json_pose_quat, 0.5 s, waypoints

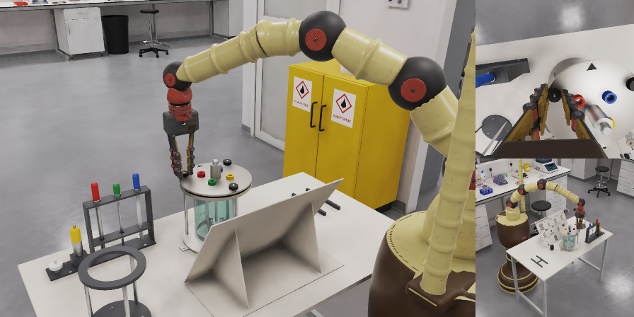R 691 359 236, -2 -1 -100, -10 -100 1, 24. Base. Camera -375 920 810, 74 -53 -41, -58 -82 1
{"arm": {"position": [0.691, 0.359, 0.236], "rotation": [0.005, 0.999, -0.048, -0.009], "gripper": 0.024}, "base": [0.000, 0.000, 0.000]}

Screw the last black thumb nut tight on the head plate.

{"arm": {"position": [0.690, 0.360, 0.237], "rotation": [0.010, 0.818, -0.575, -0.004], "gripper": 0.000}, "base": [0.000, 0.001, 0.000]}
